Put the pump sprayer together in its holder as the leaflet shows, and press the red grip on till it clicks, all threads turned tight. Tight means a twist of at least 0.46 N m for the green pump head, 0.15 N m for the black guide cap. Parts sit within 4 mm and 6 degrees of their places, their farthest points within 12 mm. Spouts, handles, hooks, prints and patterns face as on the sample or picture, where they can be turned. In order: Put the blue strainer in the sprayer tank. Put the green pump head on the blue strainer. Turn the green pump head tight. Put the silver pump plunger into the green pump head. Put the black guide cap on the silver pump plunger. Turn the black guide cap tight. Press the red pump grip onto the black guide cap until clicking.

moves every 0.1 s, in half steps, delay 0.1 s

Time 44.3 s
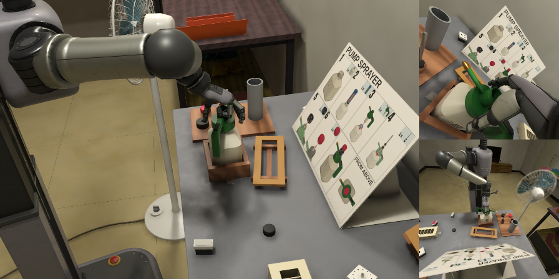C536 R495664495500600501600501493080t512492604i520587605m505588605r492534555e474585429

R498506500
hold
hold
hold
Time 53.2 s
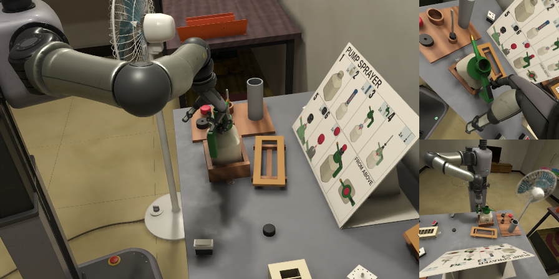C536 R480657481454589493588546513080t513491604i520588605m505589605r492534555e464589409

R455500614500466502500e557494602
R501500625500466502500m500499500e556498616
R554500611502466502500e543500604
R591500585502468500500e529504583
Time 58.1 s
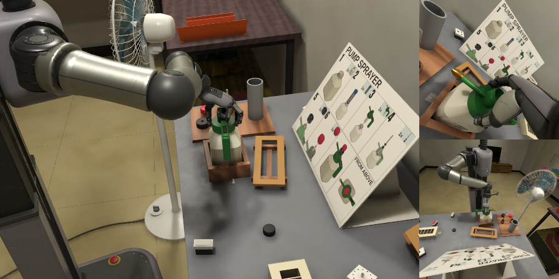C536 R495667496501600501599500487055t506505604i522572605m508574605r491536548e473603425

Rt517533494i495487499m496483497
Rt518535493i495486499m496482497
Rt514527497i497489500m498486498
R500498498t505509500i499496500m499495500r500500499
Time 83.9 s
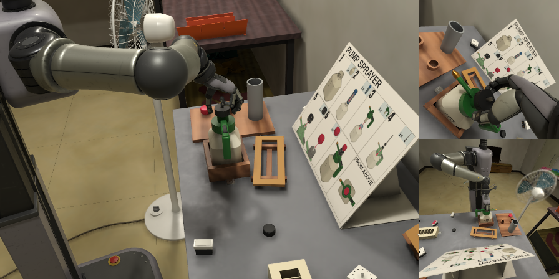C536 R495656495491600497597510523049t513508605i520570605m505570605r492534554e471589420

R498496504500366498500
R500496502502374498500
R500496504502382500500e493498487
R500496504502388500500
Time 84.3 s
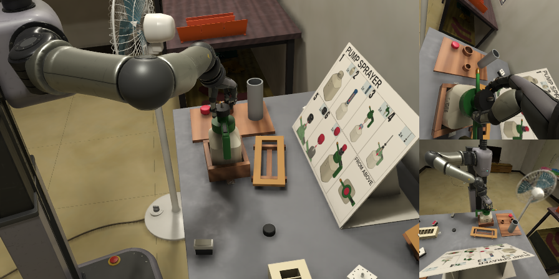C536 R494656495495600491553510584049t513508605i520570605m505570605r492534555e466588411

R500498504500386500500
R498498502500380500500
R496496504502372500500e528528545
R494496503502366500500
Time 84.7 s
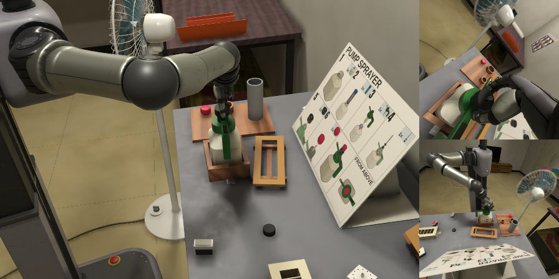C536 R495656495501599490490511599049t513508605i520570605m505570605r492534555e467589413

R494496503502362500500
R496496502502364500500
R496496502502370502500e533512581
R496496502500388502500
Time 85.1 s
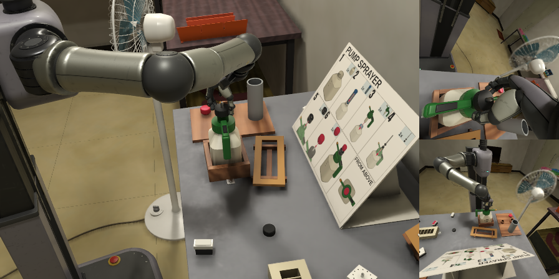C536 R495656495508600494422509562049t513508605i520570605m505570605r492534555e473592424

R496498500500412500500
R498500500500444500500
hold
R498498500
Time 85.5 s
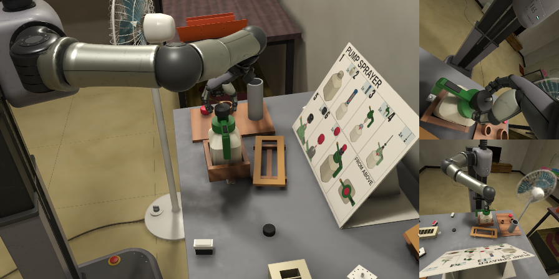C536 R495655496508600499402508518049t513508605i520570605m505570605r492534555e476593434

hold
hold
Rt500504500i500496500m500496500
R498496502t500510500i500495500m500490500
Ri500495500m500495500
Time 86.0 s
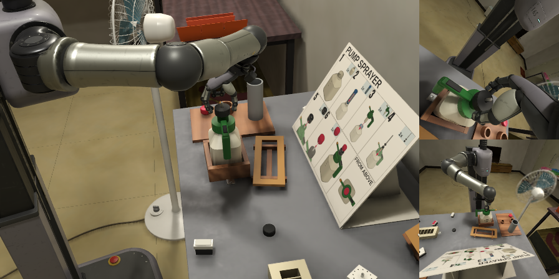C536 R495655495508600499402508516048t513509605i520569605m505569605r492534555e476593435

R498496502500504498500t500504500i500495500m500495500
R498500502500518498500t499498500i500495500m500501500
R498500502500538498500t500501499i501500500m500499500
R498502502500566500500t500509498i500499499m500497499r500500499e488504455
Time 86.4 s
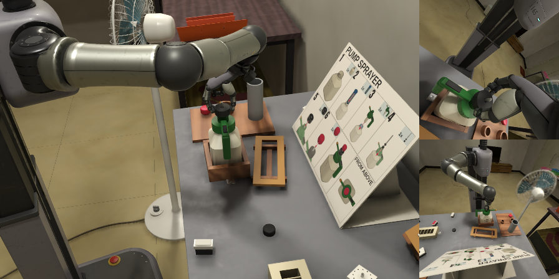C536 R495655495509600499402509519037t513514605i520563605m505564605r492534555e476593434

R500500502500588500500t501514497i499495499m500494498r500500497
R500500502500608500500t501516497i499492499m500492498
R500500502500620500500e471492423
R500500502500628500500m500491498r500500498
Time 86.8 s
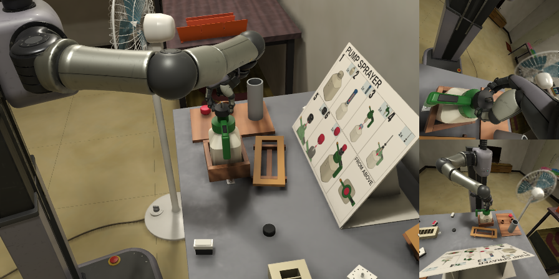C536 R495656495508600495421509560035t512516604i520563605m505564605r492534553e473593426

R500500500500630500500r500500498
R500500500500626500500r500500498e467478443
R500500500502620500500
R500500500502610500500t502515497r500500498
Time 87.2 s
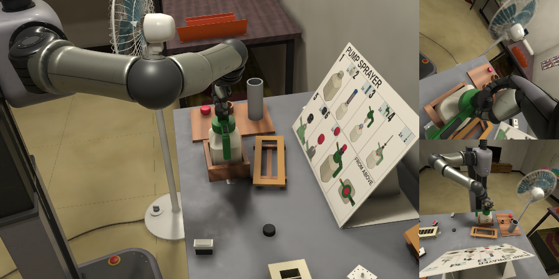C536 R495656495502599490483510598034t512516604i521563605m506564605r492534551e468590414

R500500500502604498500e488484483
R498500500500602500500
R500502500500606500500r500501498
R500502500500616500500e514506519
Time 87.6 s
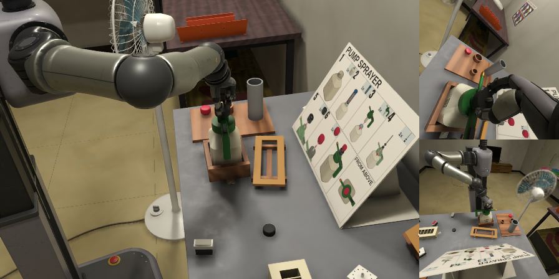C536 R495656495497600491544509589034t512516604i521563605m506564605r492534549e465587410

R500502500500624498500
R500502500500630498500
R500502500500632498500i498492499r500501499
R498502500500632498500e539506580
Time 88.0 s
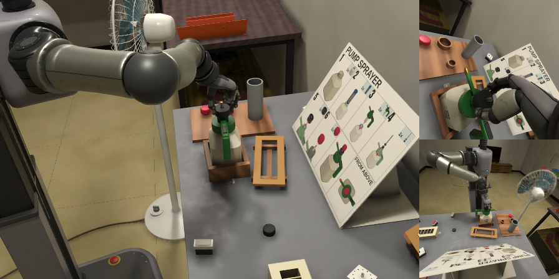C536 R495656495492600496591509540034t512516604i521563605m506564605r492535547e468587415

R498502498498632500500
R496502498498632500500
R496502498498630500500e526518585
R494502499498624500500
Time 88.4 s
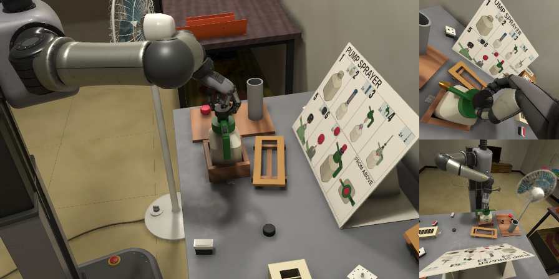C536 R495656495492600503593509465034t513516604i520563605m506563605r492536547e474588429

R494502499498614502500e514496572
R494502499498594502500e506472561
R494500499498572502500e503462551
R496500500498544502500
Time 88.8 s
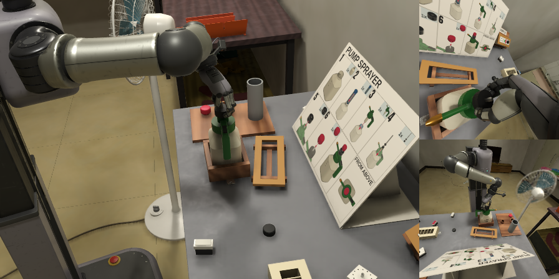C536 R495656495496600507551509415034t513516604i520563605m506563605r492536547e477588441

R496500500500522502500
hold
hold
hold
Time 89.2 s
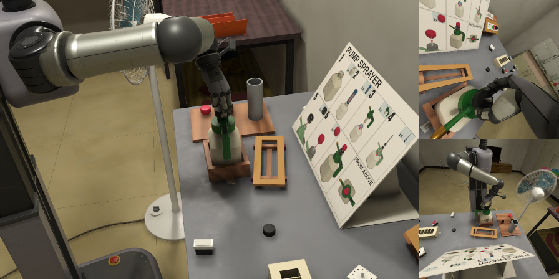C536 R495656495497600508534509406034t513516604i520562605m506563605r492536547e477585445

R496500502t500508499i500496499m500496499
Rt500501500i500500501m500499500
R496498502t500499500i500502500m500502500
R496498502498498500500t500498500i500503500m500503500
R496500502498482500500t500497500i500504500m500504500
R498502500500462500500t500495500i500506500m500505500r500499502
R498500500500434500500t499495500r500499504
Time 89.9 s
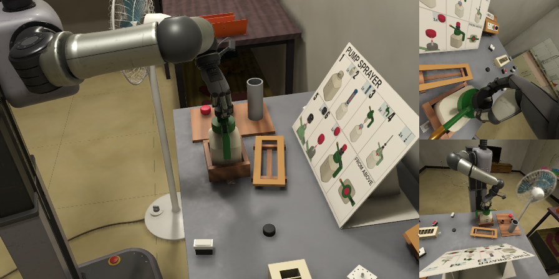C536 R494656495497600507536508407040t513513604i520566606m506566605r492536547e477584445

R500498500500410500500t500497500r500498505e492480457
R498498500500390500500t500499500r500499505
R498498500500378500500r500500505e484484428
R498498502500372500500
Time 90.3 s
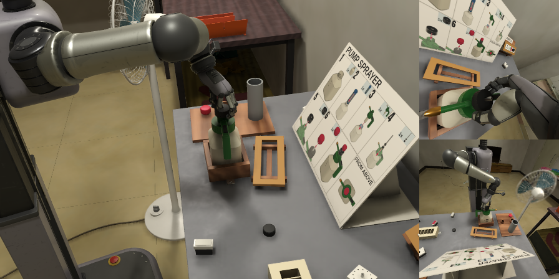C536 R495656495493600505574508433049t513508604i520570605m506570605r492534552e476581439

R500498502498370500500r500500502
R500498504498370500500e468498409
R498498504500370500500
R498498504500370500500
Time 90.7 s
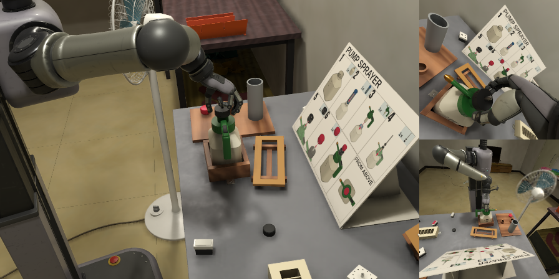C536 R495656495491600499600509503049t513508604i520570605m506570605r492534555e472579425

R498496502500372500500
R498498504500380500500e477494462
R500496504500388500500
R500498504502398498500
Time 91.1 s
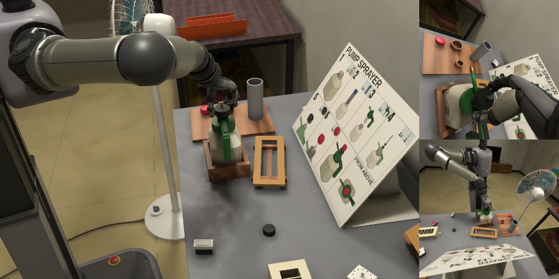C536 R494656495494600493571510570049t513508604i520570605m506570605r492534555e466579414

R502496504502406498500e500512496
R500498504500406498500
R498498504500398500500
R496498504500386500500
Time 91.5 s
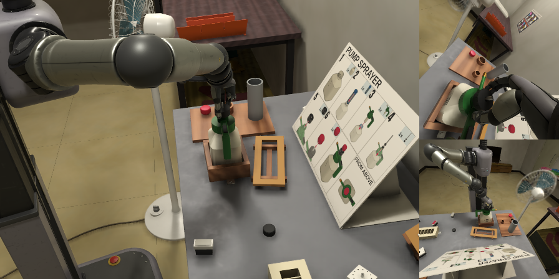C536 R495656495499600491522509597049t513508604i520570605m506570605r492534555e466580414

R496498504500376502500
R496498504502374502500e533536553
R494498503502376502500
R494498503502394500500
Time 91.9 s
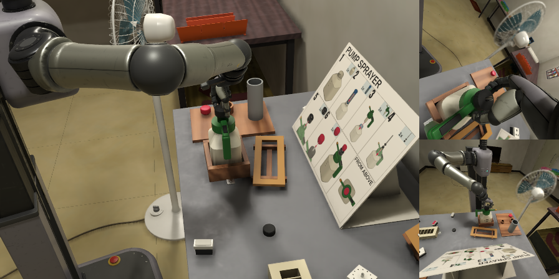C536 R495656495505600491455510589049t513508604i520570605m506570605r492534555e470586420

R496498502500416500500
R496498502500448500500
hold
R498498500
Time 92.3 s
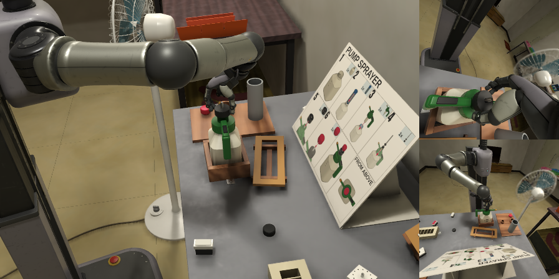C536 R494656495507600495416509553049t513508604i520570605m506570605r492534555e474589429

hold
hold
Rt500505500i500496500m500496500
R498496502i500490500m500495500
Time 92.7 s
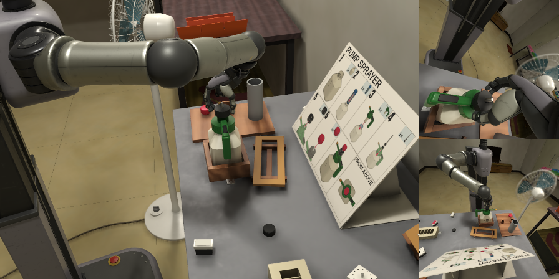C536 R494656495507600496414509550049t513509604i520570605m506570605r492534555e474589429

Rt500505500i500495500
R498498502500502500500t500504500i500494500m500495500
R498500502500518500500t500504500m500495500
R498502502500540498500t500501500i499498500m500499500
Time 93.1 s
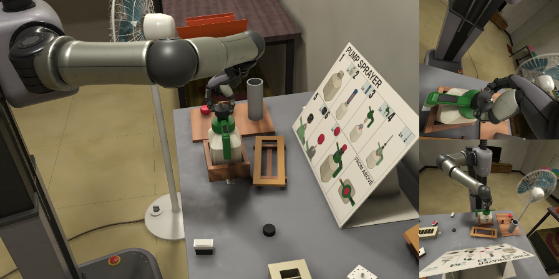C536 R494655495507600496414509551037t513513605i520563606m506564605r492534555e474588429

R500500500500568498500t500508499i499496499m499498499r500500499e482498452
R500500500500592498500t501514497i499494498m499495498r500500497
R500500500500610500500t502516497i499493498m500494498
R500500502500622500500t502516497i499491498m500492498
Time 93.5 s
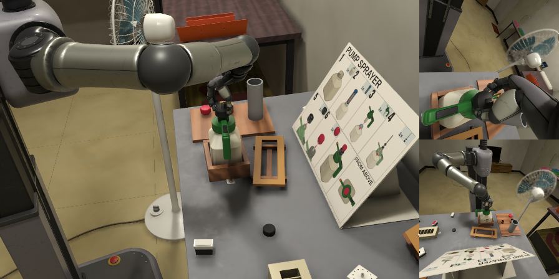C536 R495656495506600493442510581035t512515604i520562605m505563605r492534553e472588423

R500500502502620500500r500500498e470468453
R498500502502614500500r500500498
R498500502502604500500r500500498e483458486
R498500502502596500500
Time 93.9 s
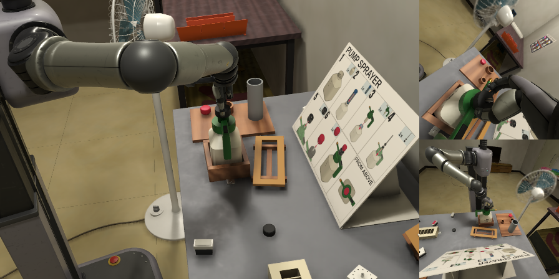C536 R495656495501600491507509599034t513516604i520562605m505563605r492534551e467582414

R498502502500590500500r500500498
R500502500500590500500e501486508
R500502500500600500500
R502502500502614500500r500501499
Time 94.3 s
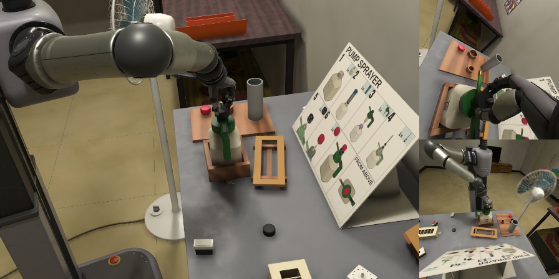C536 R494656495496600492557509582034t512516604i520562605m505563605r492534549e466576415

R502502500500626498500
R500502500500632498500
R500502500500634498500r500501499e535504578
R498502500500634498500
